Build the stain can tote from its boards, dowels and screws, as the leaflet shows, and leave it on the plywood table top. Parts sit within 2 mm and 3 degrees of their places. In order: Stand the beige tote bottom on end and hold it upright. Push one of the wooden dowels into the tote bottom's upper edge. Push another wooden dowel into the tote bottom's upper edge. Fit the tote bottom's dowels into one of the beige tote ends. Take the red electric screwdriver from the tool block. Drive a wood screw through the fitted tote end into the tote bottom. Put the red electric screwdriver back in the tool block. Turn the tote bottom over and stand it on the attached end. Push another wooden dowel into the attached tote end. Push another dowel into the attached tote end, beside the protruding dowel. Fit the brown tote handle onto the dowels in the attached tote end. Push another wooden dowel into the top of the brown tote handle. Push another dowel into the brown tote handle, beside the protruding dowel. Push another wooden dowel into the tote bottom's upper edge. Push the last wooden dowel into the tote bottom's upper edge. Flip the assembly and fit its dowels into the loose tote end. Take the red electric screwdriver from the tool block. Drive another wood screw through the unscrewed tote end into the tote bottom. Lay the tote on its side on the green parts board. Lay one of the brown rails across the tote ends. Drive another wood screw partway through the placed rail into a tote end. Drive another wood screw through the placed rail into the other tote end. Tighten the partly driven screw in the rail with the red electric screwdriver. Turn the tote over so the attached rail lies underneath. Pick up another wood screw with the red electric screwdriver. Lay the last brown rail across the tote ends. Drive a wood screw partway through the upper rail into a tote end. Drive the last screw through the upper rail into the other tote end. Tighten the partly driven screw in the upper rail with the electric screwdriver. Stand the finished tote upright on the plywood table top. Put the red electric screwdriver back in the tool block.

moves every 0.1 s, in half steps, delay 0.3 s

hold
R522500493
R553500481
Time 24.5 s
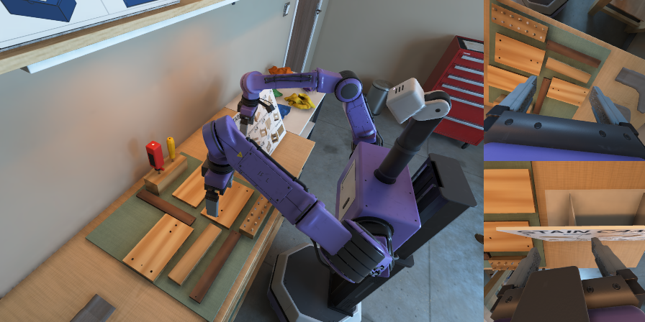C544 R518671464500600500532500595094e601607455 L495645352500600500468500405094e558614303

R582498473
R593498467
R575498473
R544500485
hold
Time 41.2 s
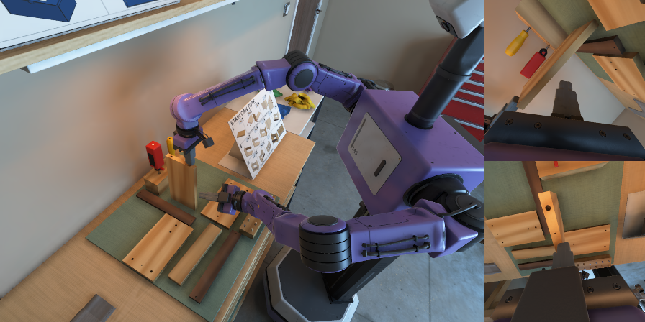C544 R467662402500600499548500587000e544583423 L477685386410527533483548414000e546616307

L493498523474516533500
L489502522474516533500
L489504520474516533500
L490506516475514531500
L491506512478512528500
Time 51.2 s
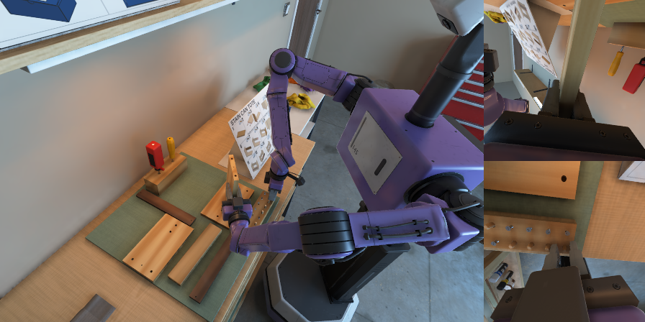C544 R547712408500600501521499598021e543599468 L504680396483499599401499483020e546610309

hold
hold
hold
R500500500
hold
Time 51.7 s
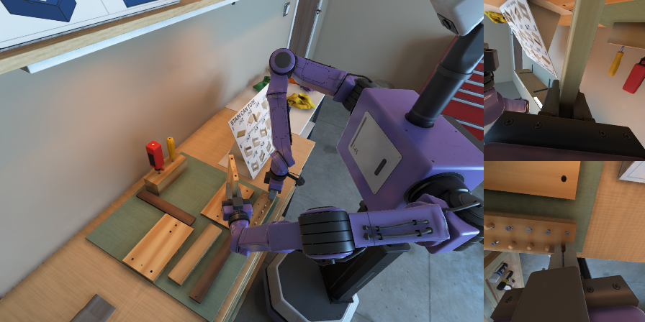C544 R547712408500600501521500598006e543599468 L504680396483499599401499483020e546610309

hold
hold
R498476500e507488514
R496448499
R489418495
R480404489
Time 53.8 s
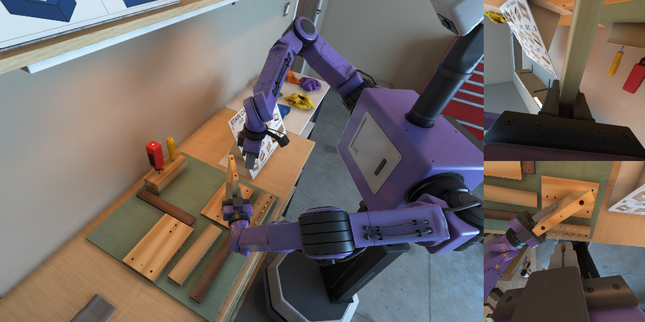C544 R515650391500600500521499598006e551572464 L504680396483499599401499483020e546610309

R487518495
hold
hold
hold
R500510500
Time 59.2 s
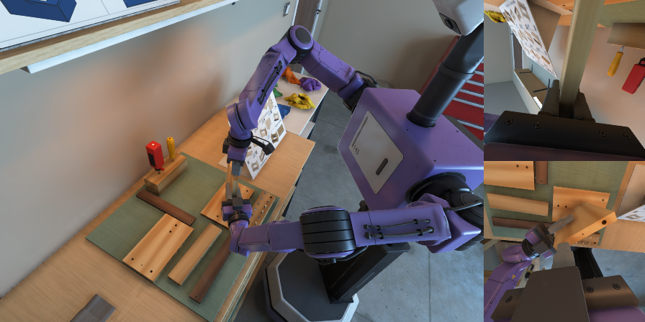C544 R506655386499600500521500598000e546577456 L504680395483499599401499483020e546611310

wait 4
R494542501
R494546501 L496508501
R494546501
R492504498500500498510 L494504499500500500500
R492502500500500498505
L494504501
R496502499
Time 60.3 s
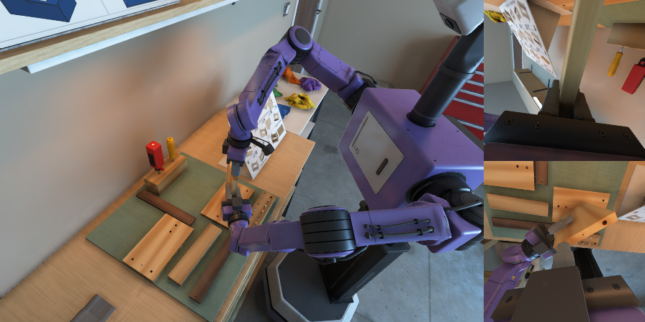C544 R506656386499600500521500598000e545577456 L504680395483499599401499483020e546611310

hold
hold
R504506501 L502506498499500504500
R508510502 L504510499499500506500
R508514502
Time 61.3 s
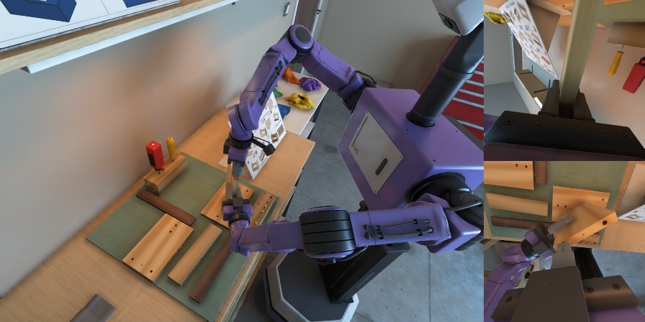C544 R507656386499600500521500598000e546576456 L504681396483500599401498483020e546611310

hold
R511484506500500498521e507494514 L498510498
R526460512e519480527 L500510498
R553480522e524480542
R573526530e519490545
R587576535e509508543
R584598537e504518538
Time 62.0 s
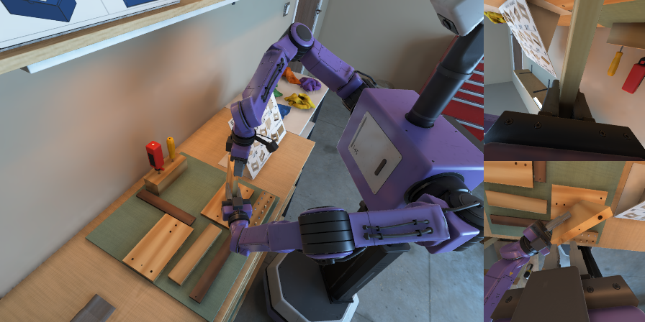C544 R509652387499600500521500598021e547575458 L504681396483500598402499483020e546610310

R581606534e498524528
R579608532e493528521
R575610531e488532510
R573612530e483540502
R566616527e479546495
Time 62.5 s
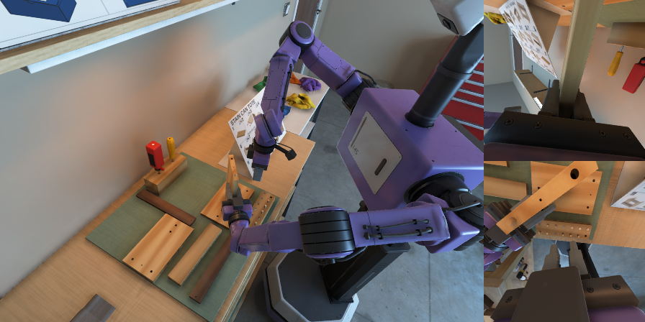C544 R527669395499600500521500598021e549576466 L504681396483500599401498483020e546610309

R557618523e473556490
R539616517
R523606509
R507572504
R500536500
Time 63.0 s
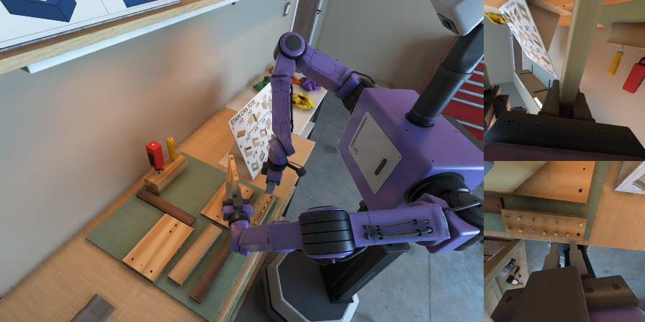C544 R542694401499600500521500598021e545585467 L504681396483500599402498483020e546610309

hold
hold
hold
R496514501
R494528501
R494538501e492528498
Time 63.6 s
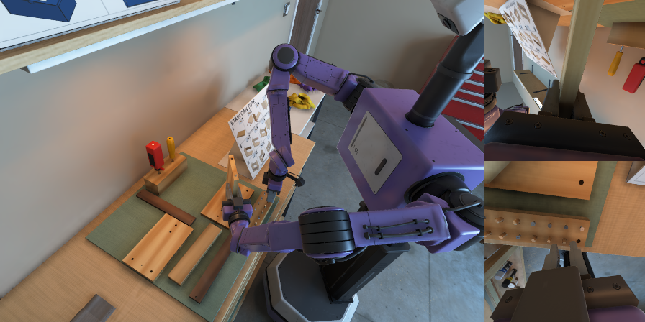C544 R544705402499600500520500598021e542593463 L504681396483500599402498483020e546610310

R496536501
R498524502
hold
hold
hold
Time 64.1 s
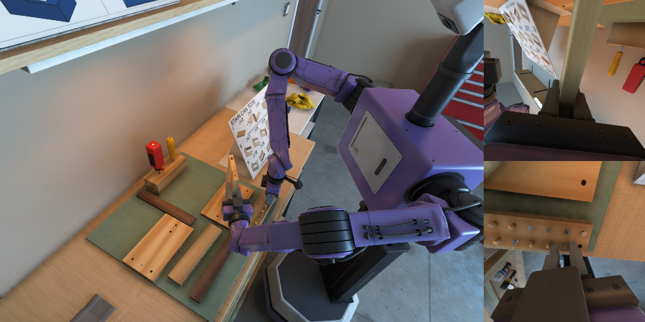C544 R543710402500600500521500598021e541597462 L504681396483500599402498483020e546610310

R498500500500500500479
hold
hold
hold
hold
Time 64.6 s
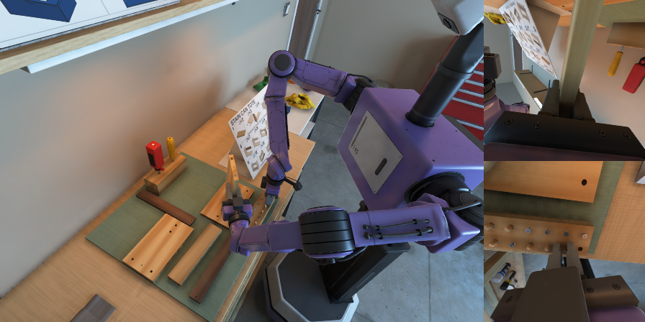C544 R543712402499600500521500598007e540598462 L504681396483500599402498483020e546610310

hold
R498474500
R496444499
R485410501e524440532 L502508498
R473394502e531436537
R456384505e537436545
R443380506e539440539
R433380506e537448535
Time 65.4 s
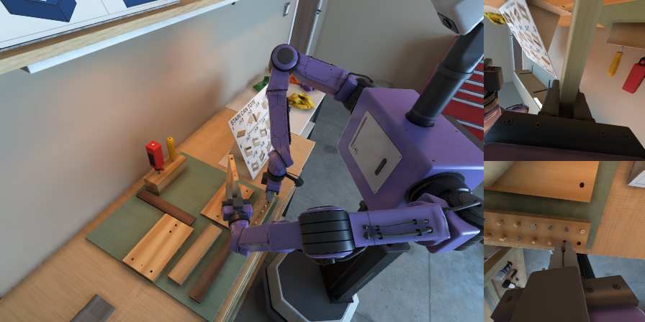C544 R543704402499600500520500598006e542592464 L504681396483500599402498483020e546610310

R427382507e535454528
R425384508e532460521
R423384508e527466516
R420386509e521470507
R418388509e515472499
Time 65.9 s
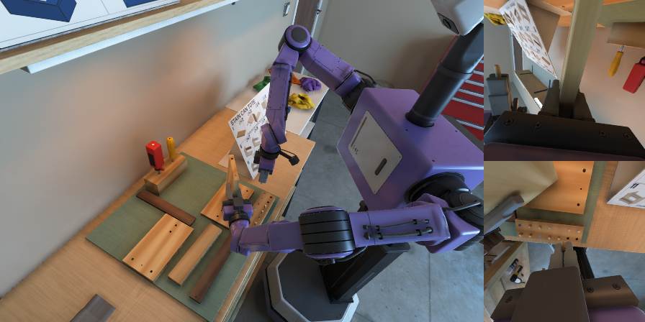C544 R531678403499600500520501598006e550580473 L504681396483500599402497483020e546610309

R414390510e509474488
R412400508e502480482
R423444508
R438490505
R462518504
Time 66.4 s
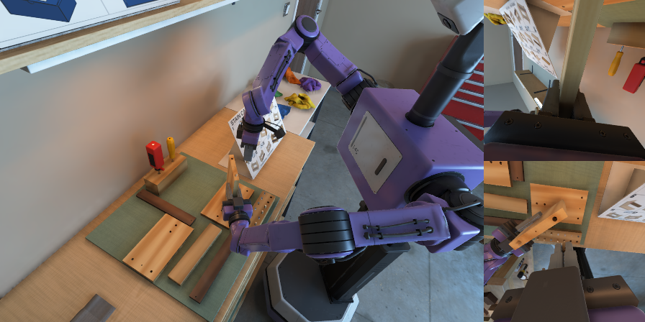C544 R514653405499600500520500598006e555573474 L504681396483500599402497483020e546610309

R481516502 L500508498
hold
hold
hold
R498518500
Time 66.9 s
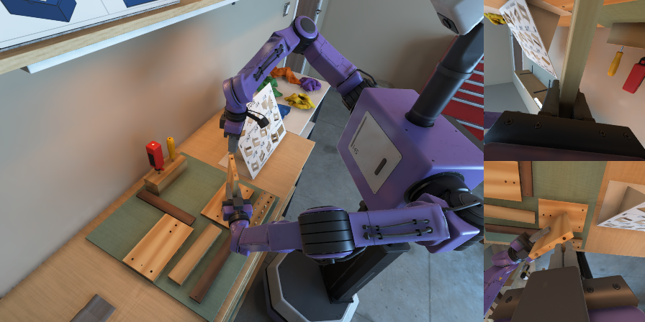C544 R503648406500600500520500598006e553573471 L504681396483500599402498483020e546610309

R500532498
R500538498
R500528498
R498520500
R498516500 L500508498
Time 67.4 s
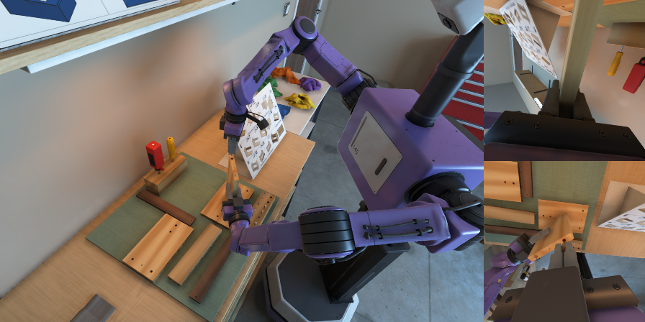C544 R503650406499600500520500598006e552574470 L504681396483500599402497483020e546610309

R498514502
R498514500 L500508498
hold
hold
hold
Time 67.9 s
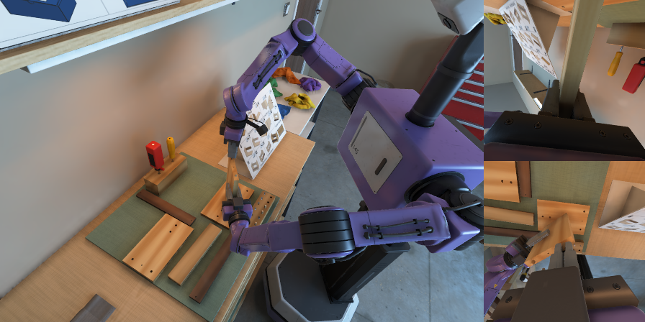C544 R503654406499600500520500598006e551575470 L504681396483500598402498483020e546610310

R498510502498500498510
Re497512505
R498508500
R498500500500500500500
R498494500
R498484500
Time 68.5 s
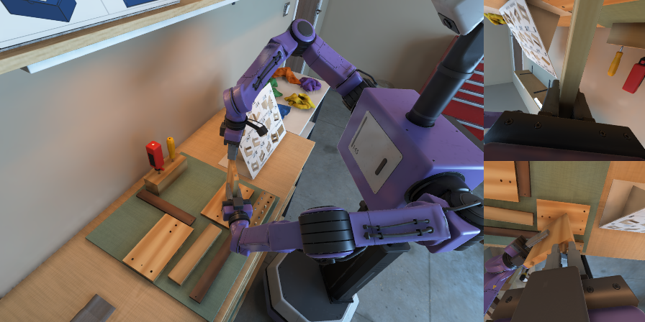C544 R503656406500600500520500598016e551576470 L504681396483500599402498483020e546610310

R498478500
R498472500
R498478500
hold
R498496500
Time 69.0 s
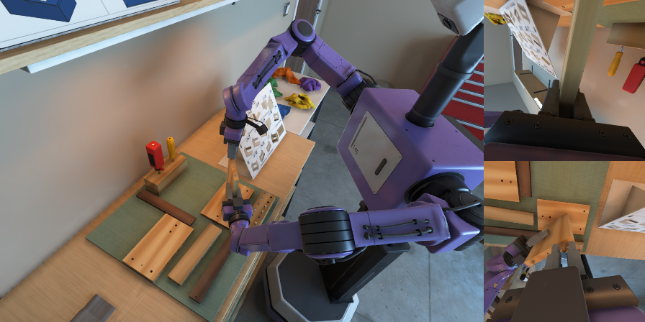C544 R503654406499600500520500598016e552576471 L504681395483500599402498483020e546610309

hold
hold
R498502500500500500484
hold
hold
hold
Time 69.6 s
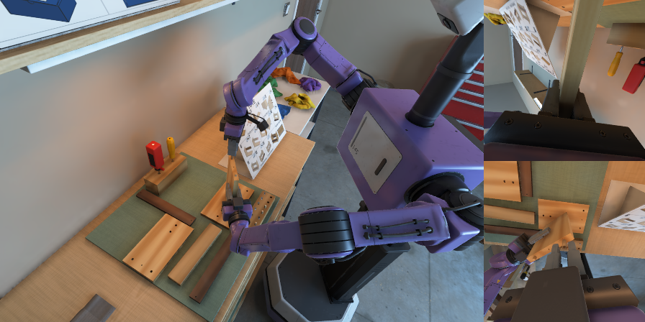C544 R503651406499600500520500598016e552574471 L504681395483500599402498483020e546610310

R498504500
R498510500
R498518500
R498524500
R496526499
R498528500e492516500
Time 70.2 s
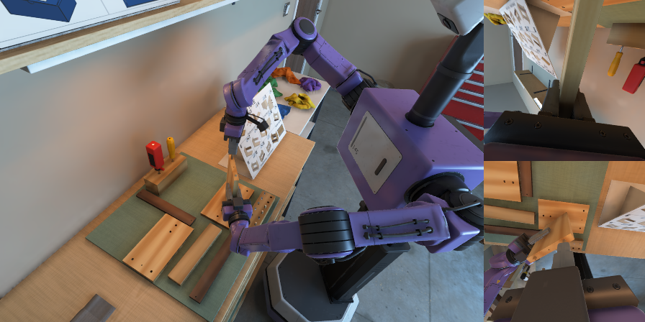C544 R503651406499600500520501598000e552574471 L504681395483500599402498483020e546610310

R496530501
R496534501 L498508500
R494538501
R496538501 L498508500
R496540501
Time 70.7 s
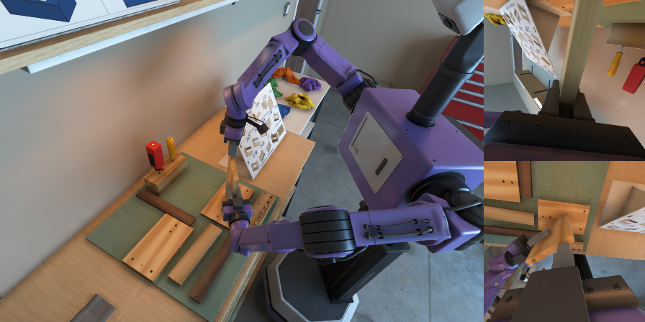C544 R503653406499600500520501598000e551576471 L504681395483500599402498483020e546611310

R494504501500500500510 L494502501500500500500
R492502500500500498505
hold
hold
hold
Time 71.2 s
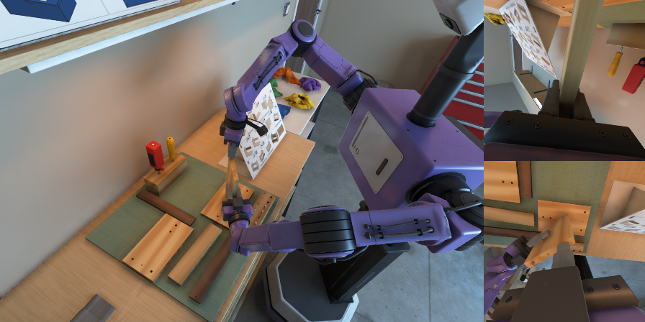C544 R503655406499600500520501598009e551576470 L504681395483500599402498483020e546611310

R508502502500502500497 L506504499
R510508500 L509506498
R508514500
R504518501500500498504
R500520500
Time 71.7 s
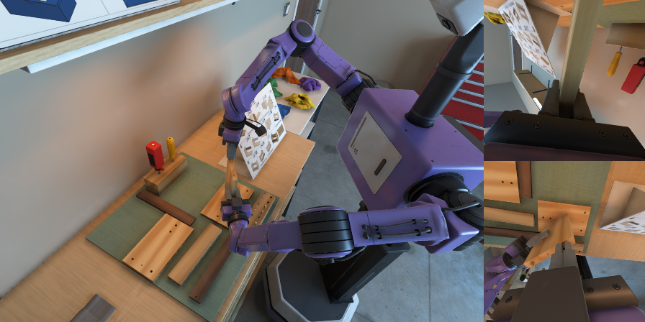C544 R502655406499600500520501598004e551576470 L503681396483500598402498483020e546610310

L502506498500500498500
hold
hold
hold
hold
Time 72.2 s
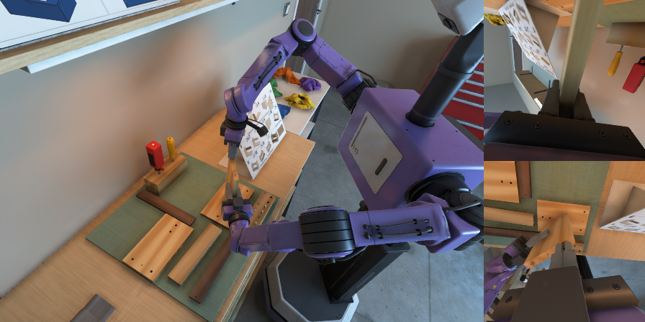C544 R503655406498600500521501598004e551576470 L504681396483500598402497483020e546611310

R498526500 L502508498
R496532499 L500508498
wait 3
R496538501
R496540501e489522504 L498508498
R496542501e489522504
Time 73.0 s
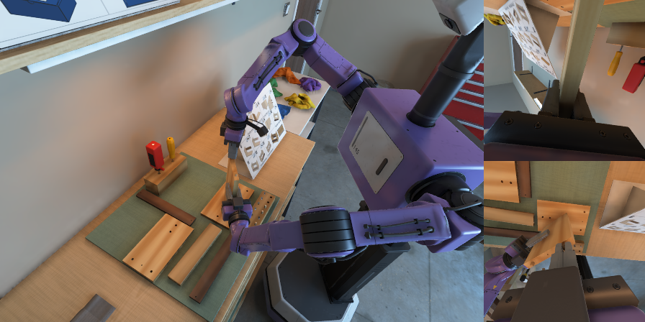C544 R503655406498600500521501598004e551576470 L504681396482500598402497482020e546611310

hold
hold
R492504500500500498500 L492504498
hold
hold
R496504499500500500500 L496504499
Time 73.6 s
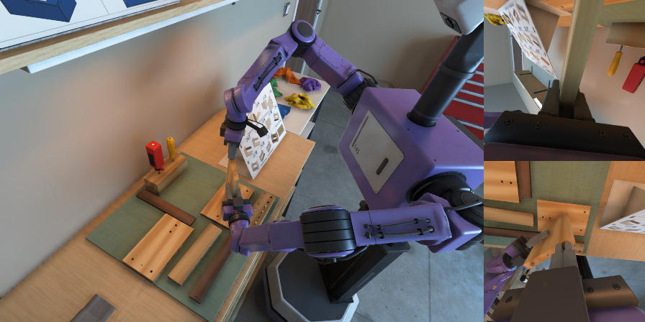C544 R503656406498600500521501598004e551577471 L504681396482500598402497482020e546611310

hold
R502506500
R502510500 L502506498
R504514499500500498500 L505506497502498502500
R504518501
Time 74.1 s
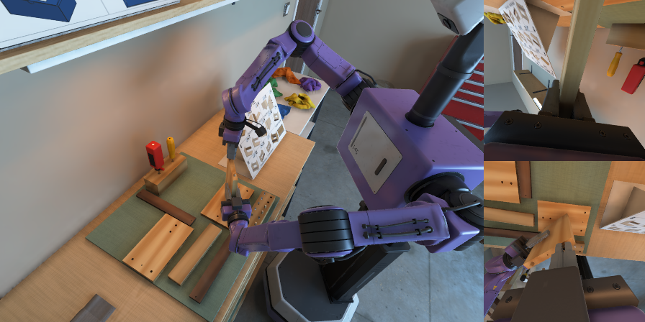C544 R502656406499600500521501598004e551576470 L503681396483500599402498483020e546611310

R502522500 L502508498
hold
hold
hold
R498512500501500496517 L500508498
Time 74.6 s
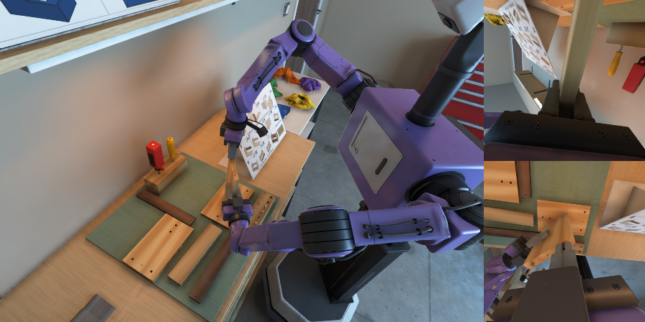C544 R503656406498600500521501598004e551576471 L504681396483500598402497483020e546610310

R500502500
R498480498 L502506498
R500464498e509488506
R500470498
hold
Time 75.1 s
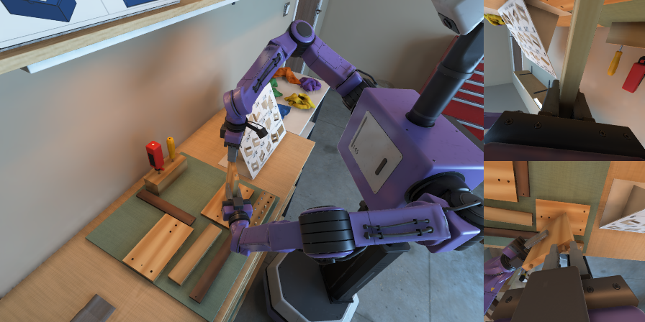C544 R503657406500600500521500598021e551576470 L504681396482500598402497482020e546610310

L500508498
hold
hold
hold
hold
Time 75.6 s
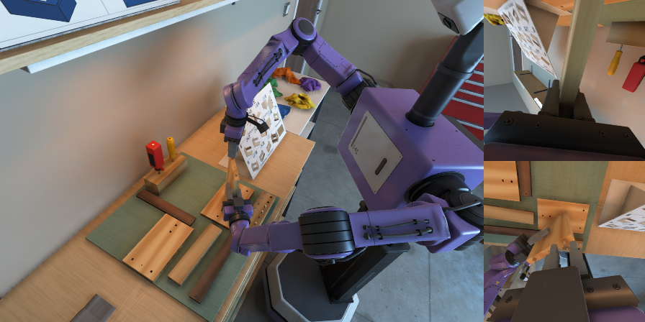C544 R503652406500600500521500598021e552575471 L504681395482500598402497482020e546610309

hold
R500502500
R500502500
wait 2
L529496500502502502500
L555484502501504504500
L576458506501504504500
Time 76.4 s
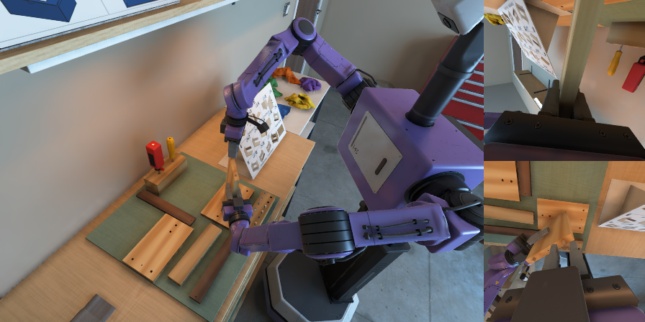C544 R503652406500600500521500598021e552575471 L504681395482500598402497482020e546610309

L576430510
L569408511
L557400510
L534406503501500496500e521424470
L517420496501498494500e522436474
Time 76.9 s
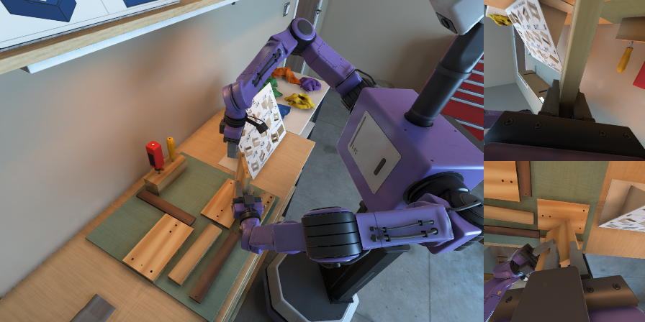C544 R503652406500600500521500598021e552575471 L514676396483500599402494483020e547604305

L504448493501498494500
hold
L500492500502500498500
hold
hold
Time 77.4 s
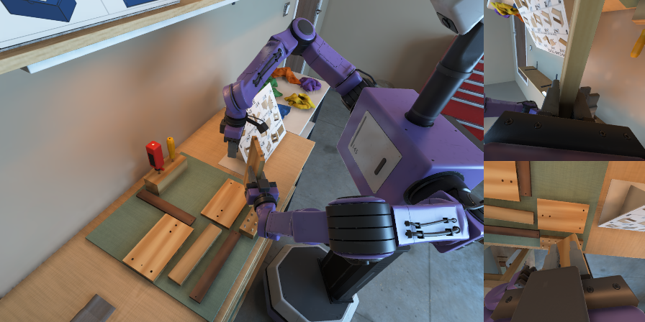C544 R503652406500600500521500598021e552575471 L522658397483500598402497483020e551588300

hold
hold
L502498498
L504496499
hold
L502498500
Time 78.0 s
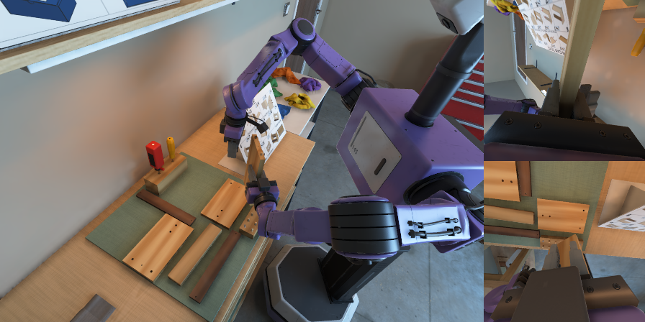C544 R503652406500600500521500598021e552575471 L522657397483500598402497483020e551588300

hold
hold
B500500497
B500500489
B500500476
R502500502 B500500462
